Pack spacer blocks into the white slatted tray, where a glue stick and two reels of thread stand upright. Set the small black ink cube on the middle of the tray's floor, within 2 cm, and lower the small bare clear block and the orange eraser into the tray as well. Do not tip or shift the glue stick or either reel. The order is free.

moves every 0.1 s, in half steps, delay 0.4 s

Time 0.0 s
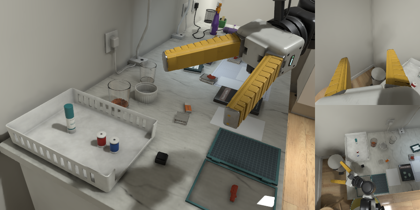C534 R516539324418529451447491584111e617441319

hold
R500504500
R500516500e500516500
R498532501e503534498
R500544500e500544500
R500552500e488546508
R500550500e487544509
R500544500e498542501
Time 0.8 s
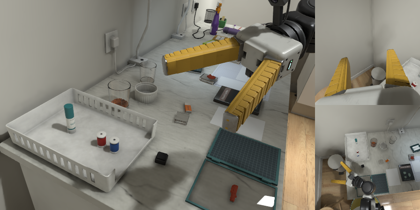C534 R516541324418529451447491584111e617442320

R500542500e502542499
R500538500e503540498
R500542500e502542499
R500542500e500542500
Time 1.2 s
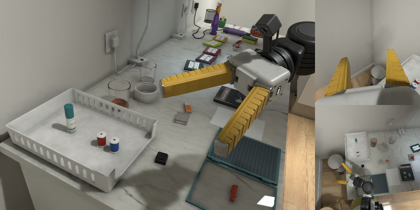C534 R516553324418529451447491584111e615454321

R498538501e503540498
R500528500e517536489
R502514499e517522489
hold
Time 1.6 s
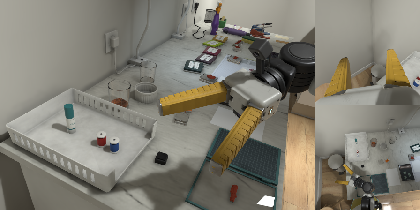C534 R516561324418529451447491584111e615461321

hold
hold
hold
R500508510499504496460
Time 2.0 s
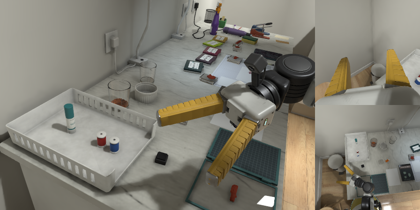C534 R516566324418529451447491584111e618469319

R500518522500510490460
R501526530501516487460
R500532536500520483500
R500538546501524477500
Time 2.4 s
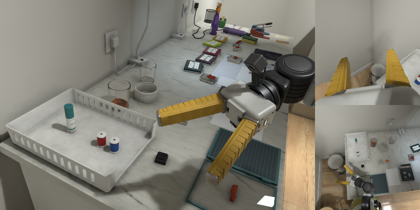C534 R516566325417530452448492585111e617468319

R500540550503526476471
R502542552502526474500
R502542552500526476500
R503542554502528474500
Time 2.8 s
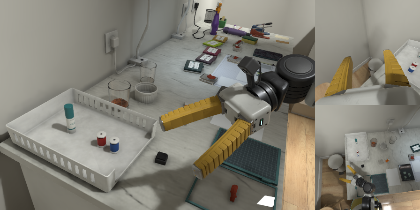C534 R516572331416538461457497590083e618468320

R503542551502528474500
R503542551502528474500
R502542552502528474500
R502542552502528474500
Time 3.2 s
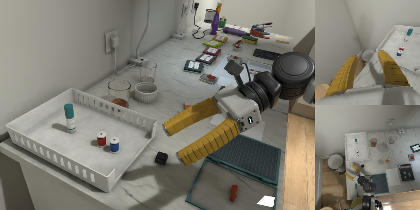C534 R516581343418553478476503597066e618468320

R503542554502528474500
R503542554502526474500
R503544551502526474500
R501542548501526477500
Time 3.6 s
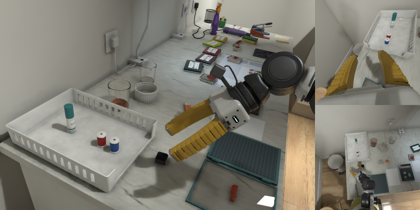C534 R517592356428569496499505600066e615469321

R501538540501522480500
R501534533500518483500
R501528526501514487500
R499522520502510492500
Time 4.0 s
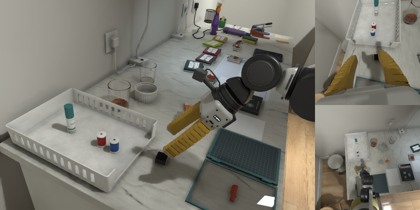C534 R517601367442581509520503598066e608471325

R498516511501504494500
R499510506
hold
hold
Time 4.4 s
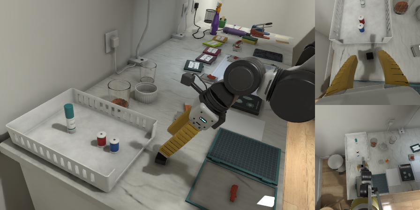C534 R517607373450586514530501596066e602473328

hold
hold
R496516501
R491534501
R488546503
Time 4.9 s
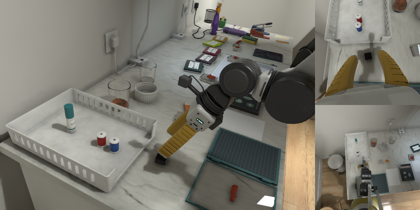C534 R517608374452586515530500595066e600474330

R491550504
R491546504
R489536502499500498471
R494524502
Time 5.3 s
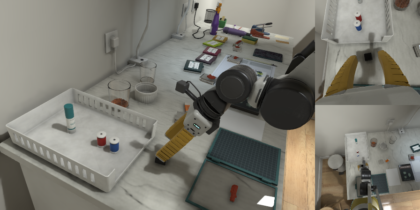C534 R516615374452586515531500595066e593478334

R497516499
hold
hold
R500500500500500500487
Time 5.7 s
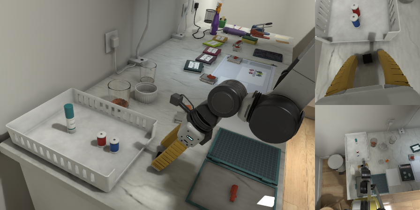C534 R514622375452586515531500595066e587483338

hold
hold
R498502501500500500494
hold
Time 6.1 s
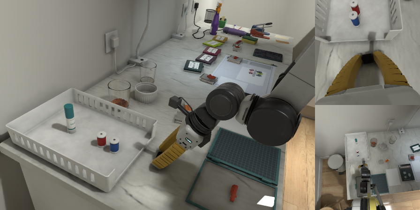C534 R514624375452587515531500595033e585484339

hold
R497488502
R494472502
R483458504
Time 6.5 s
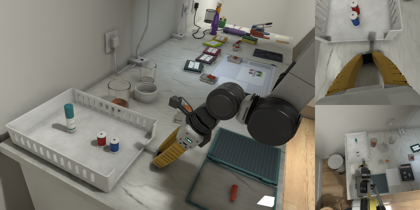C534 R514624375452586515531500595030e585484339

R468450510
R446448517
R428450522
R416462526
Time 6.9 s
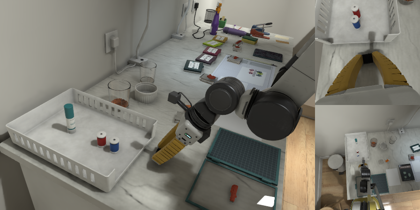C534 R512618375453587515531500595030e589481336

R409472526
R407482527
R407488527
R405494528
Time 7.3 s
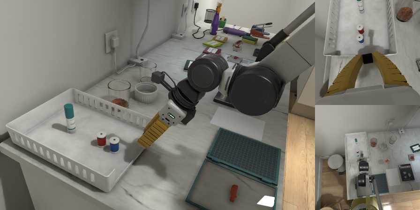C534 R497608380453587515531500595030e590479333

R405500528501498502500
R414504527
R428508522
R442510518
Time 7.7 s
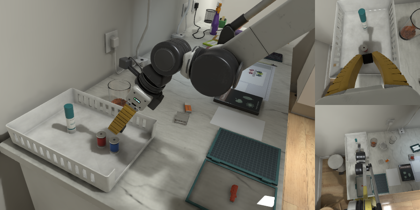C534 R480605385453587515531501595030e584483335

R452512515
R468512510
R483512504
hold
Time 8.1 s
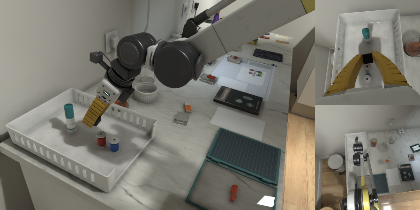C534 R462606391453587514530500596030e574492339

hold
hold
hold
R500502500
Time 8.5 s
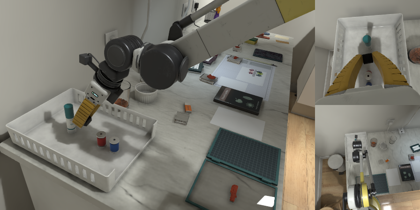C534 R456608393452587515530500595030e569497341

hold
hold
hold
R499516503
R499534503
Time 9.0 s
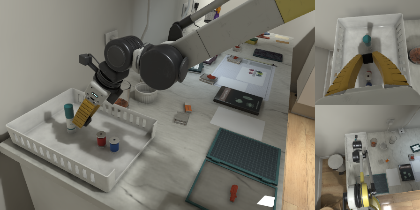C534 R456608392452587515530500595030e569497341

R499546503
R501548502
R501542502
R498534501
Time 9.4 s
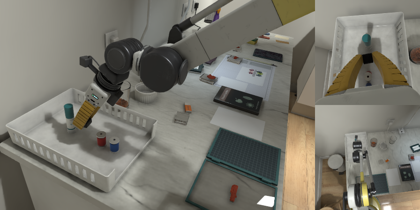C534 R456612393452587515530500595030e567499342

R500520500
R500512500500500500515
hold
R500502500
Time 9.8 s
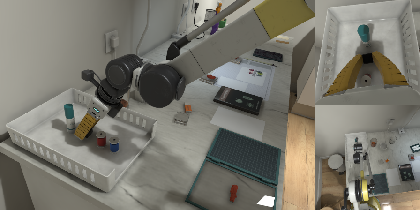C534 R456621393452586515530500595030e564504344

hold
hold
hold
R503480501
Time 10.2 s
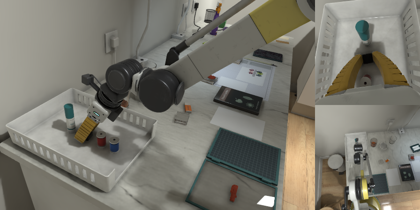C534 R456623393452586515530500595043e563505344

R508460504
R523444513501498504500
R539436522500494507500
R561438533500492507500
R577446542501490509540
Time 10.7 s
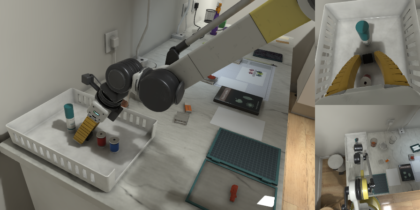C534 R457620393452587515530500595043e565502344

R589458549501490512540
R595466551501488512540
R594476552501488512540
R594484552501488512540
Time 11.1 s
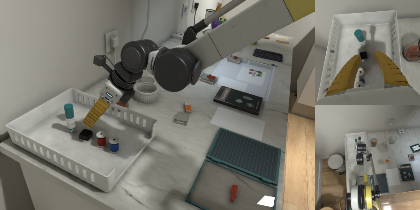C534 R467607399448584513525501597043e577491344

R595490551502488511535
R596494553502490511500
R598498555501490512500
R595502554501488512500
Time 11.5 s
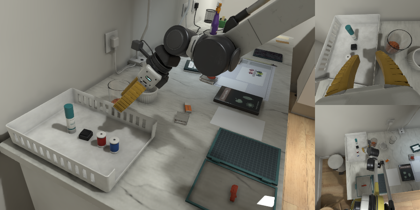C534 R488600410439579508517502599076e590485348

R596506553501488512500
R595508554500488510500
R595512554501488509500
R592516553502488511500
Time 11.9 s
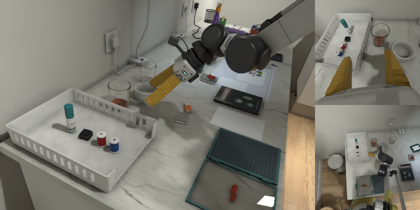C534 R506599420432573505509502600099e598484353

R584520549501488509500
R571522544500490507500
R555524535500492507500
R541524525499494506500
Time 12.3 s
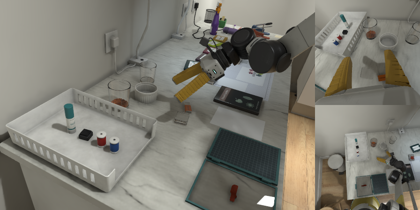C534 R530601433425566498499501600099e609488365

R523522516499496503500
R508518509
R502512503
hold
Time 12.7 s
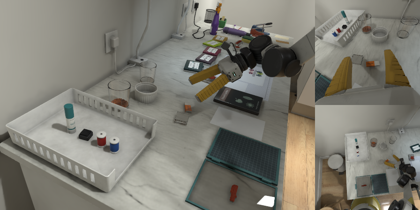C534 R545605441421561493492500600099e614495375

hold
hold
hold
R490516500
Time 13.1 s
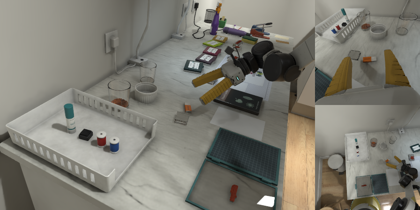C534 R547609443420560492490500600099e615497377

R482532498
R476544500
R474548498
R477544499500498500500
R482536498500498500469
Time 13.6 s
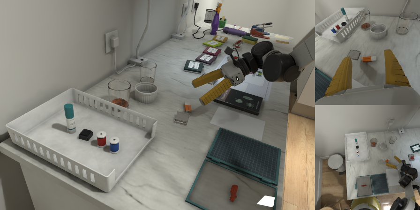C534 R546611443421560492490500600099e613500379

R488524501
R493516500
hold
hold
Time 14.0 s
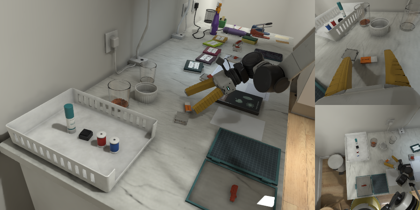C534 R541621442420560491489500599099e610507384

R498504501
R498506501503500498486
hold
hold
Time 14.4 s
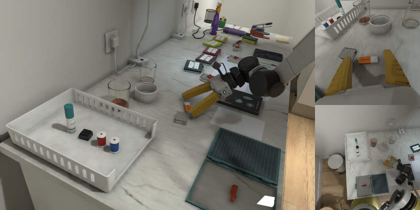C534 R539623442420560490489501599077e609508385

hold
R499506503503502501494
hold
hold
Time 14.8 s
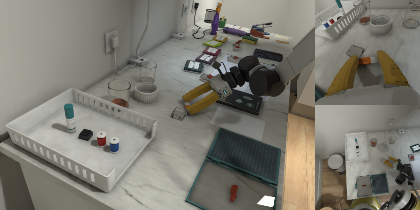C534 R539623442421560490489501599060e609508384

R498492501502500499500
R496474501500500500500
R489450491500498500500
R479436483500496500500
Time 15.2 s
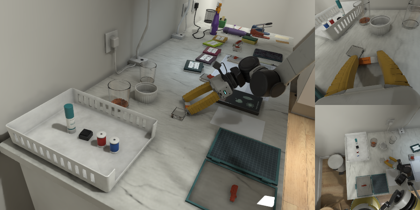C534 R540623442420559491490501599059e609508384

R455440465501492502500
R432446450499486503500
R420458439499484503500
R416468436498482501500
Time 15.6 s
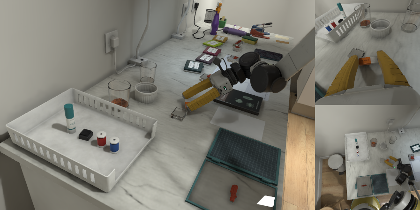C534 R538615441421560490489501599059e609501379

R413476433500482500500
R411482433501482502500
R413486433499482503500
R413488433499482503500
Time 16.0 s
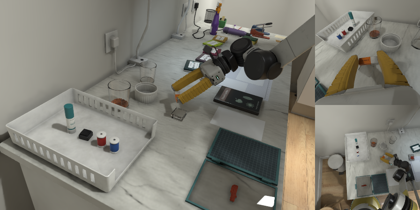C534 R523605430422560482479501598059e602496371

R413492433501482502500
R412494432500482500500
R411498433500482500500
R413500433499482503500
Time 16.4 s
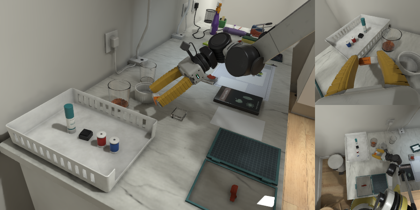C534 R506601417425560473467501594059e596495367

R414502435499482503500
R413504436500482500500
R412508434500482500500
R413510433501484502500
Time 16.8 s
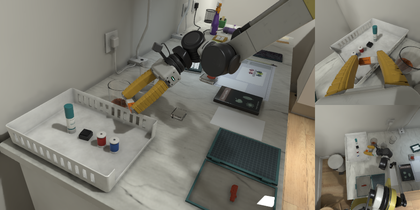C534 R484600401430560462452501588059e583498362

R423514441499486503500
R433516449498488501500
R447520461500490500500
R461520471501492502500
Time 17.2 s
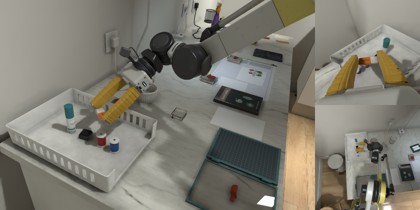C534 R465601387436560452441501580059e572505358

R476518482
R486518490500498500500
hold
hold
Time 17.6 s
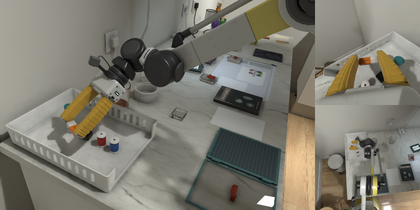C534 R452604377440560447434501575059e566511357

hold
hold
hold
R502518499
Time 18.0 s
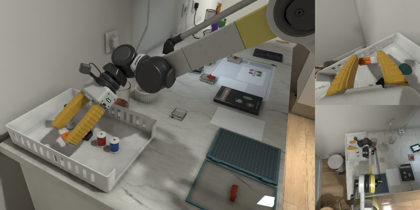C534 R448608374441560446432500573059e563515357

R503536501
R501546502
R501546502
R502540499
R500532500
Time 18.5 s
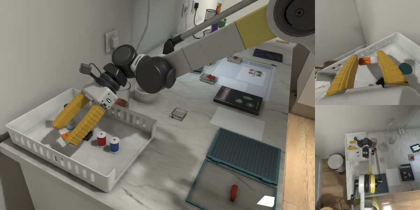C534 R449610374441560446432500574059e562517357

R500522500
R500512500500500500517
R502504499
hold
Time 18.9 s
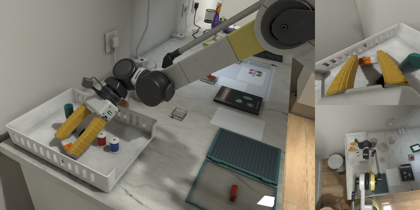C534 R449619374441560446432500574059e560522359

hold
hold
hold
hold
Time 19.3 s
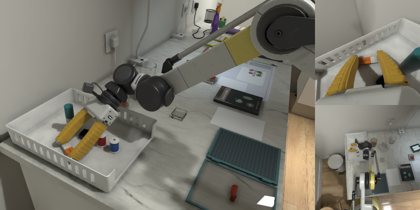C534 R449622374441560446432500574059e559524359

hold
R504482502500502500500
R512464507500504500500
R530452516500510500500
R549448525501516497500
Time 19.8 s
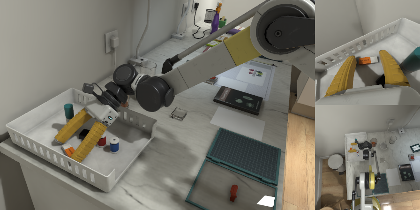C534 R449622374441560446432500574074e559524359

R569448533501520497500
R581454541501524497514
R586464545499526496500
R590468547501528494500
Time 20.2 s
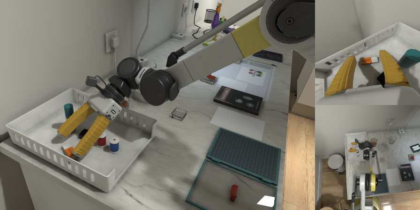C534 R453614377438560449437500577074e565513358

R593472548501530494500
R593478548501530494500
R593484548501528494500
R594486550501528494500
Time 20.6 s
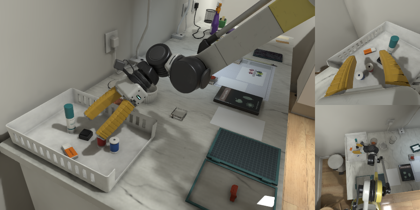C534 R469605384432562460450501586074e575501357

R595490551501530494500
R594494552501532494500
R594498552501532494500
R596500553501532494500
